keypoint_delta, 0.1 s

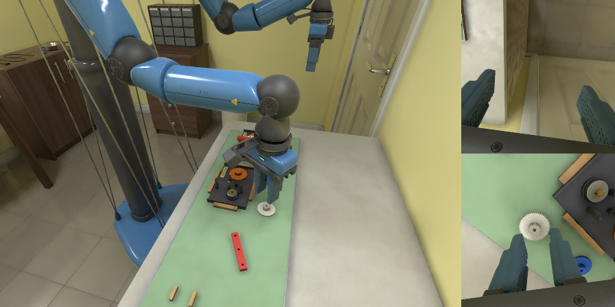R 73 392 378, 0 100 1, -64 -1 77, 28. L 272 252 838, 0 100 0, 36 0 93, 94. Base. Camera 1312, -1 60 80, 100 2 0

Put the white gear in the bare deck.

R502506497500500497501501498 L499500501 B500500500
